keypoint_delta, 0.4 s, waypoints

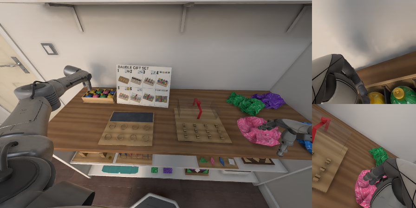R 490 415 231, 0 100 0, 24 0 97, 104, tips 9 -10 133, 25 112 135, 6 113 135, -11 113 131. L -564 504 752, 1 100 1, 35 1 -94, 0, tips 18 -41 121, 19 -59 123, 7 -47 75, -11 -45 66. Base. Head 14 42. Camera 1373, 0 67 74, 100 0 0

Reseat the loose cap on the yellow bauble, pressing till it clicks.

R499500502500499499500499499t500500500i500500500r500500500 L500501501499500497500501497t500501500i500499500m500500501r500500501 B500500500
